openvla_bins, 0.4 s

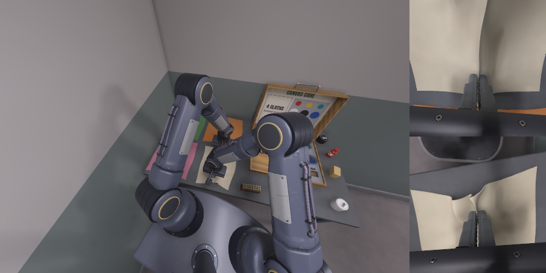R 49 218 760, 0 58 82, -95 -25 17, 2. L 100 88 852, 0 58 82, -95 -25 18, 2. Base. Head 26 54. Camera 775, 0 -58 -81

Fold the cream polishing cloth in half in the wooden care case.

129 108 102 128 128 128 12 129 108 102 128 129 129 12 128 128 128 128 128
